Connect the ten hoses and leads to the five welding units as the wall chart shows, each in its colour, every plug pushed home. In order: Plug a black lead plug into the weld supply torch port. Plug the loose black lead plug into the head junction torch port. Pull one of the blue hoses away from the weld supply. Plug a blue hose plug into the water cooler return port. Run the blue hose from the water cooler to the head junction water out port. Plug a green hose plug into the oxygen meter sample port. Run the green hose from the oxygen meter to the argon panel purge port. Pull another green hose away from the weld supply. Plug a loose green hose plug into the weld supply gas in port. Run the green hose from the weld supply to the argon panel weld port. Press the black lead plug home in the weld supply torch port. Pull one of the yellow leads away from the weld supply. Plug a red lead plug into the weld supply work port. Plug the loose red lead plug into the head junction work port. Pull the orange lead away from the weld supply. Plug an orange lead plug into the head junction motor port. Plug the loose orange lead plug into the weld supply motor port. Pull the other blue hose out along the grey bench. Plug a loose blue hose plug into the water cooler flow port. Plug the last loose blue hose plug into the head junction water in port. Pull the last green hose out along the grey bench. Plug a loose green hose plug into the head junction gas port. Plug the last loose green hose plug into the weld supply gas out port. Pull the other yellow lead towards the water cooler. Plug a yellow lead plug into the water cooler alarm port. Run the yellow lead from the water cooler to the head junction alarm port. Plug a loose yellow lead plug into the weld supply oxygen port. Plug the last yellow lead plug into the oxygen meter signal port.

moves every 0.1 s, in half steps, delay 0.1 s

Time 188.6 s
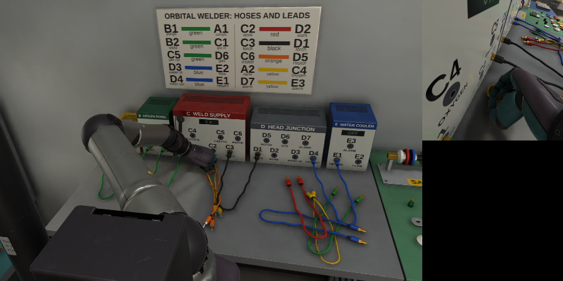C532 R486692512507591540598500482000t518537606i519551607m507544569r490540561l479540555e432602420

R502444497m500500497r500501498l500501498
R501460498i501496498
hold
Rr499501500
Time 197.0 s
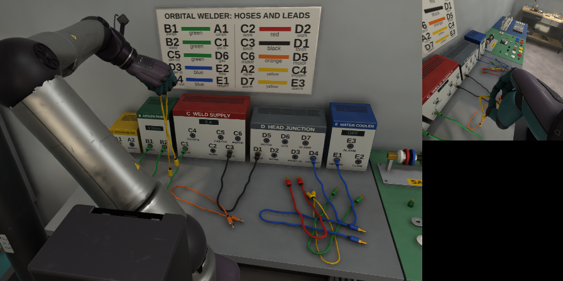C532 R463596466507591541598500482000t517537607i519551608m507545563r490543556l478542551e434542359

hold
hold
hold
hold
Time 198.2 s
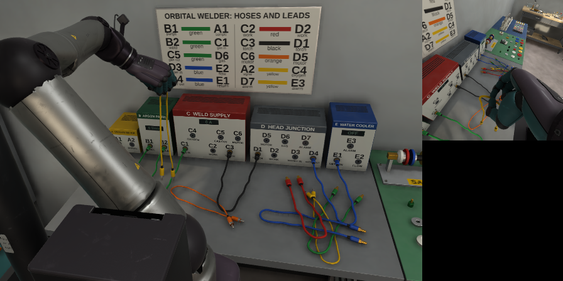C532 R463596466507591541598500482000t517537607i519551608m507545563r490543556l478542551e434542359

R465498499
R452498497500502500500
R435498498
R420498498499502502500
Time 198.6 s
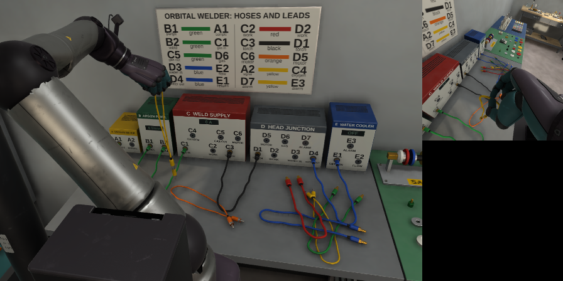C532 R458596466508591540598500481000t517537607i519551608m507545563r490543556l478542551e432544360

R403500499499502502500
R388500499
R374498499500502500500
R362498498500502500500
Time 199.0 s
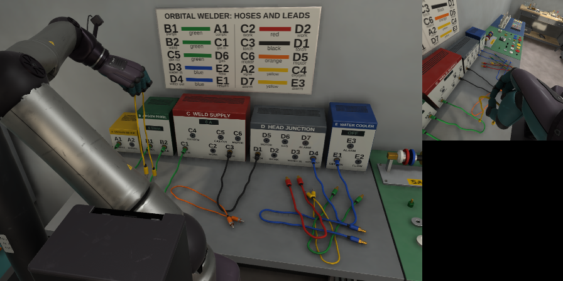C532 R444596466508591540598500480000t517537607i519551608m507545563r490543556l478542551e427548361

R362500498i501493495
R367500499t501508495i502492494
R383500500t501510495i501491494
R396500499t500511494i499490493
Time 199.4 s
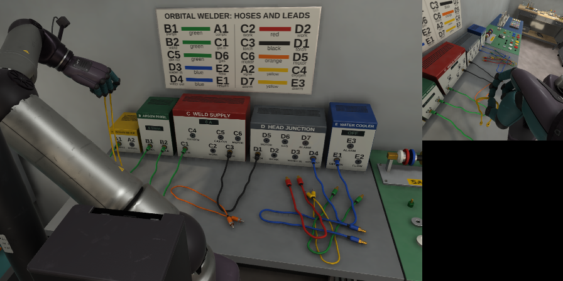C532 R422596466509591540598500479000t518537607i523550608m507545563r490543556l478542551e419555366

R416498497t502512494i502488492
R430502497t502513493i503487491
R447522497t502512493i503488491l501500500
R463546498t501508496i502492495
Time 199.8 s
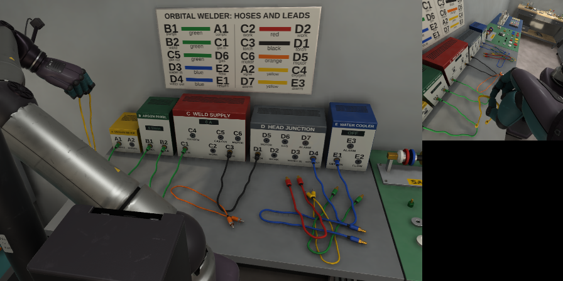C532 R406596466509591540598500479000t517537606i519550608m507545563r490543556l478542551e415562371

R486566496t501506497i501493496
R504580493
R527588489
R543590485t499508496
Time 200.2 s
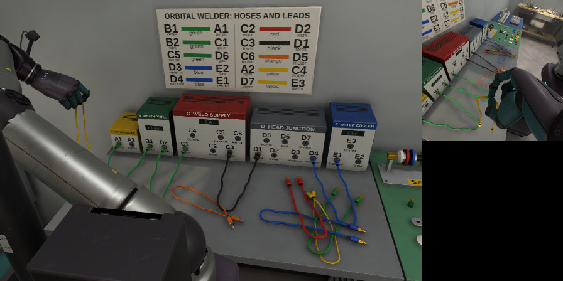C532 R402605466509591540598500479000t519537607i524550608m507545563r490543556l478542551e412566371

R565588478t499508496i496495496
R585584469t500509495i497494495
R598580464t501511495i499492494
R607578460t502511494i502490493
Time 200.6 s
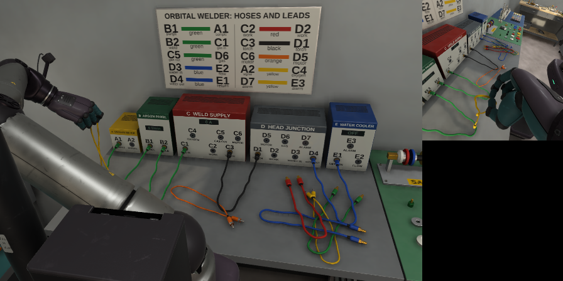C532 R411620464509591540598500479000t517536607i519550608m507545563r490543556l478542551e411564365

R610580460t502513493i502489492
R613584459t503514492i503488490
R613590459i502487490
R614594458
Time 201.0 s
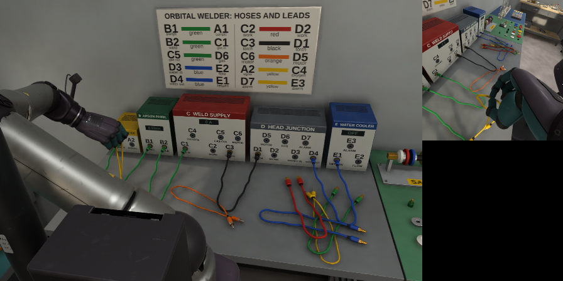C532 R428633458508591540598500479000t517537607i520550608m507545563r490543556l478542551e413560358

R615598456
R615598456
R611600458
R606602459
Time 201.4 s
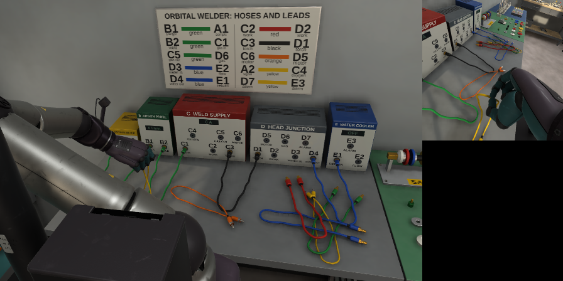C532 R446649452508591540598500479000t517537607i520550608m507545563r490543556l478542551e413560357

R596604463
R588608464
R580610466
R574610467
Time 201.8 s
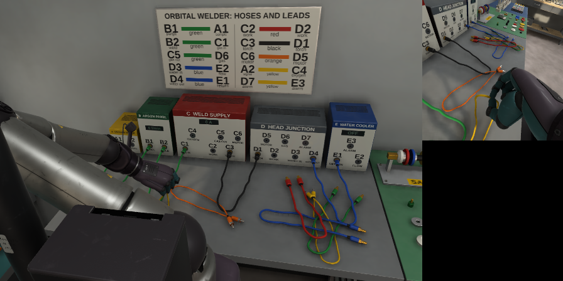C532 R461666446508591540598500479000t517537607i520550608m507545563r490543556l478542551e410565362

R567608470
R558602473
R542588480
R526572486
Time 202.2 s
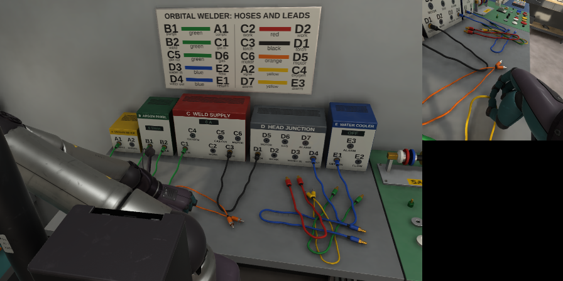C532 R472684442509591540598500479000t517537607i520550608m507545563r490543556l478542551e405576372

R514546493
Rt502512494i502489492
Rt501508496i501492495
R501502498t501507496i501493495
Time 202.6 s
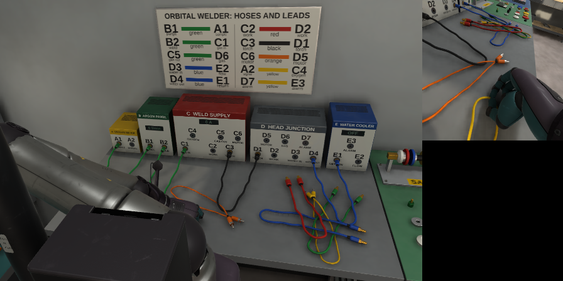C532 R476693440509591540598500479000t517537607i520550608m507545563r490543556l478542551e404583377

hold
R501500498
hold
hold
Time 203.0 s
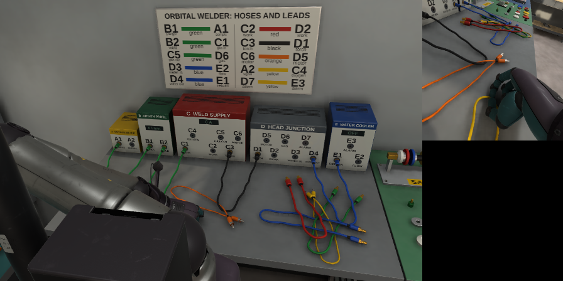C532 R476693440509591540598500479000t518537607i522550608m507545563r490543556l478542551e404584377

hold
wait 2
Rt501507497i499494496
Rt500502498i498500497m500499504r500499502l500499501
Rt500495499i498509499m500499506r500498506l501498506
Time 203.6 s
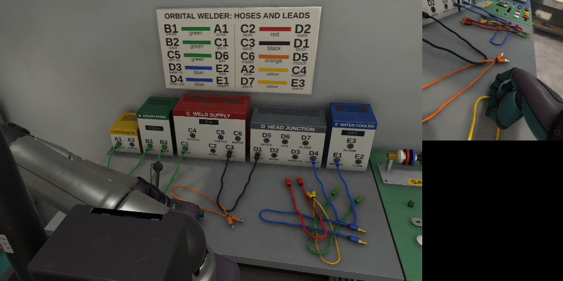C532 R476693440509591540598500479000t517537607i521550608m507545563r490543556l478542551e404584377

Rt501491501i498515500m500498508
Rt501491502i498514501m500499508l500499504
Rt500496500i498507500r500500502
Rr500500502l500500502
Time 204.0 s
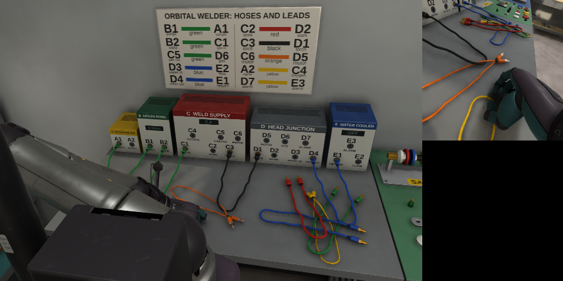C532 R476693440509591540598500479009t518529607i518564608m507543572r490541562l479540557e404584377

Rr500500502
R501492498r500500502
R501474498l501500501
R501452498r500499501
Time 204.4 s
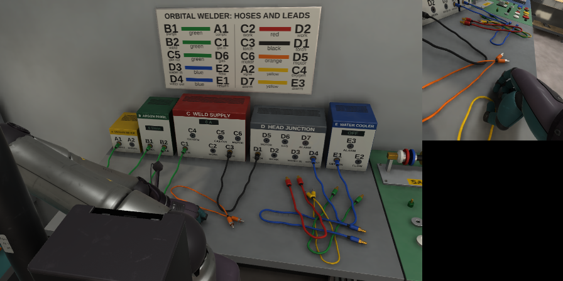C532 R476693440509591540598500479011t517528606i517566607m507543574r490541564l478540558e404583377

R501428498r500499501
R501416498r500499501
R502422497
R502438497
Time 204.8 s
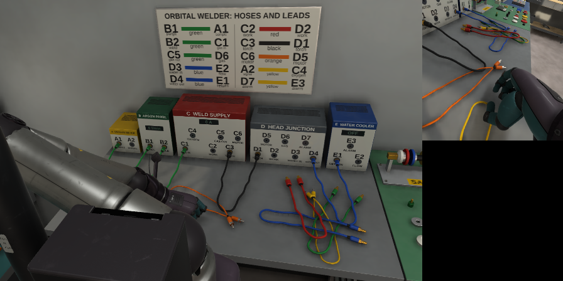C532 R475684440508591540598500479011t517528606i517566607m507543574r490540565l479539559e406576373

hold
R503482499
hold
hold
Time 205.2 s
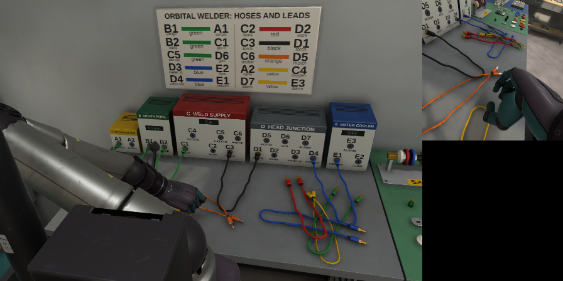C532 R476676440508591540598500479011t517528606i517566607m507543574r490540566l479539559e408570369

R501498498
hold
R511498498t500501500
R533496498500498500500t500504499i500496499m500500499r500500499e512488518
R565494502500496500500t500502500i500499500m499500500r500500501
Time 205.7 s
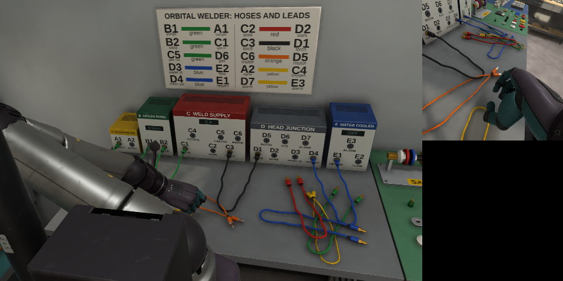C532 R476676440509591540598500479010t517529606i517566607m507543574r490540566l479539559e408570369

R602494516502492501500t501505498i501496498m500500499r500500499l500500499
R631494531502490501500t500499500i500499500m500500501r500500501l500500501
R647496546500488500500t500503499i500495499m500500499r500500499l500500499
R655498556500486500500t500498501i500501501m500500501r500500501l500500501
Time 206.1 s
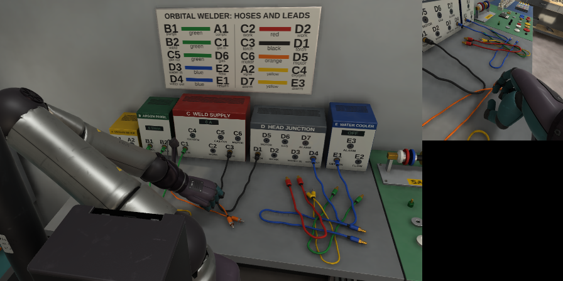C532 R492675443506591540599500483006t518532605i518562606m506543574r490540566l479539559e414568379

R659498561500484500500t500504499i500496499m500501499r500500499l500500499
R659498564501482498500t500499501i500501501m500501501r500500501l500500501
R660498562501482498500
R659498564503482499500
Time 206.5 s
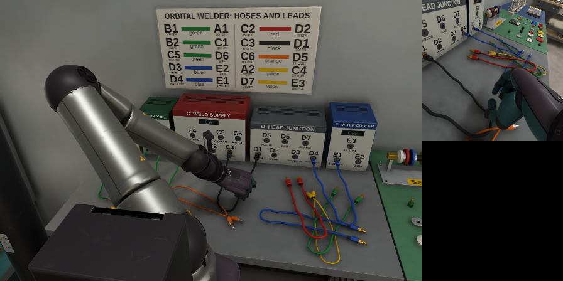C532 R517675454503591540600500492004t518533605i518561607m506544574r490540566l479539559e431566400

R661498565503484499500
R659502561502484501500
R651516554500486500500
R631530541501490498500
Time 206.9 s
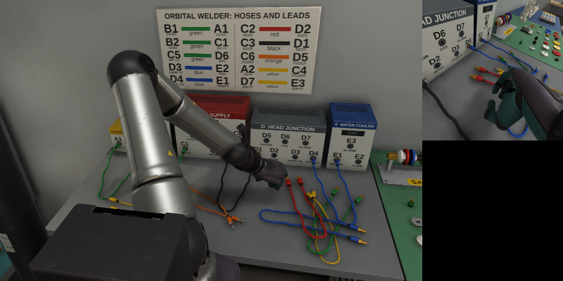C532 R541676464499591541600501501006t518532606i518562607m506544574r490540566l479539560e457564414

R599540524501492498500e598540540
R563540510e560540532
R532528502e532530521
Re511518512
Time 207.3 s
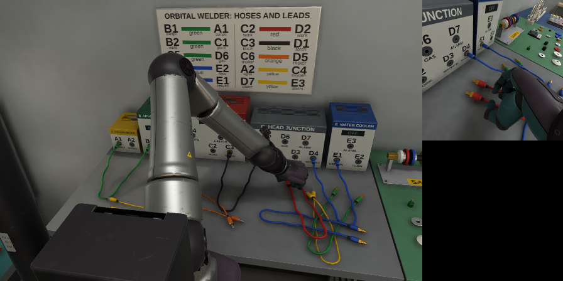C532 R557682468498591541600500506006t518532606i518562607m506544574r490540566l479539560e476569421

hold
hold
hold
hold
hold
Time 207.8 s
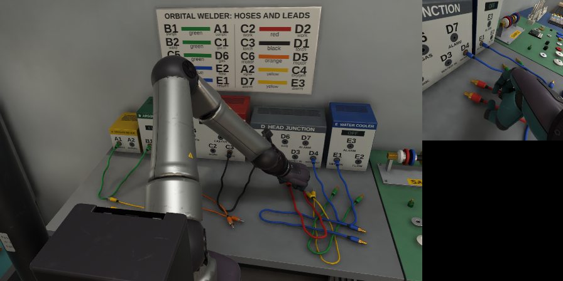C532 R558683469498591541600500506006t518532606i518562607m506544574r490540566l479539560e477571422

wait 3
R499512509500502500500
R500526519500506500500
R500540526500508500500
R500548526502508501500
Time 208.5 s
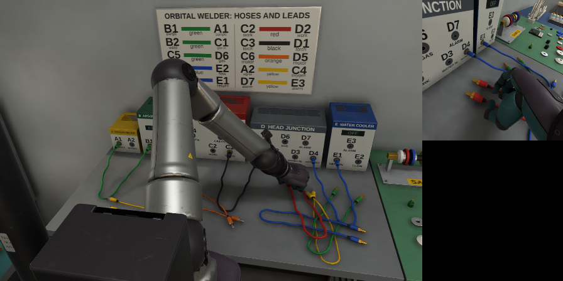C532 R558685470498591541600500504006t518532606i518562607m506544574r490540566l479539560e477573423

R500548519
R501544510
R501530503
hold
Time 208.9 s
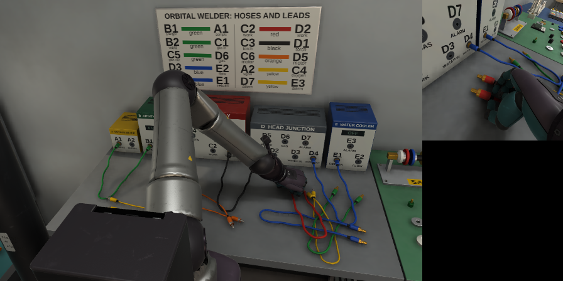C532 R557693474499591541600500501006t518532606i518562607m506544574r490540566l479539560e476580427

R501504498500500500500
Rt500505500i500496500
hold
Ri500496500
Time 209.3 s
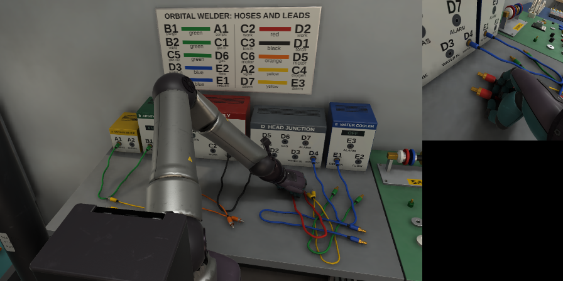C532 R558694474499591541600500501003t518534606i518560608m506544574r490540566l479539560e475582428

Rt500500501i501495500
Rt500498499i500499499r500500499
Rt500502498i500497498m500500498r500500498l500500498
Rt500504498i500496498m500500497r500500497l501500497
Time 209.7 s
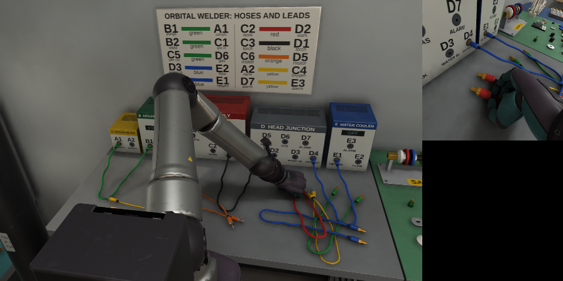C532 R558694474499591541600500501001t518535606i519557607m506544574r490540566l479539560e476582428

R499494497i501496499m500500497r500500497
R499484497t500502499i500498499m500500497r500500497l501501497
R501470498t500501500i500499500m500500497r500500497
R501458498m500500497r500501498l500500498
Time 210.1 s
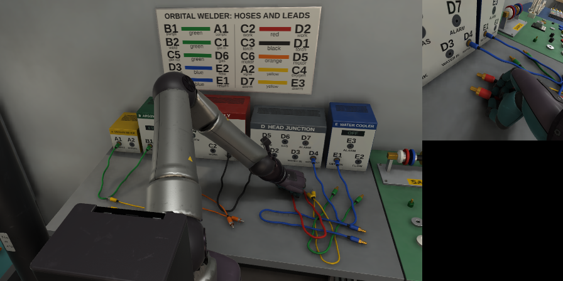C532 R557693473499591541600500501000t517536606i519556607m507544570r490540562l479540556e476582428

R501464498l500500499
Rt500502499i500498499
hold
hold
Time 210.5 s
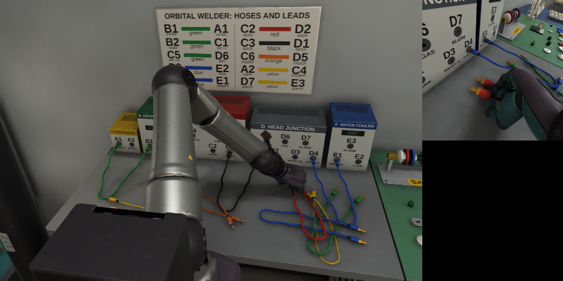C532 R558688473499591541600500501000t517536606i519556608m507544568r490541561l479540555e476577426

hold
R487474501500502500500
R470452506t501503499i501497499r500501499
R440436515500506500500m500500499
R411436523500508500500l500500499
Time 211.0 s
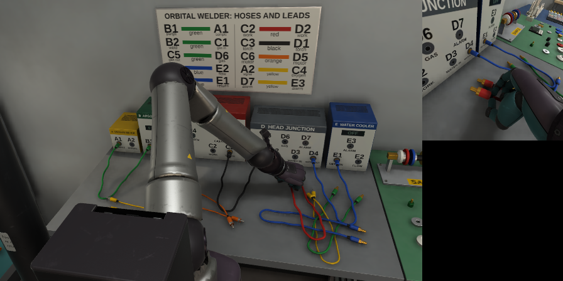C532 R556685474500591541600500501000t517536606i519556608m507544568r490541560l479540555e474574424

R389452530502510501500
R374472535503510499500m500500499r499500499e387500471
R368488538503512499500t500504498i500496498
R367496539501512498500m500500498r500501498l500501499
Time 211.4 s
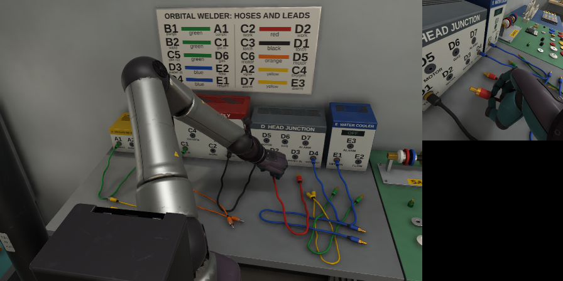C532 R540677478501591542600500496000t518536606i519556608m507544567r490542559l479540554e460570419

R366498541501514498500
R365498538502514501500l500501499
R364498540502512501500t501505498m500501499r500500499l500500499
R367500539502512501500i501496498m500501499
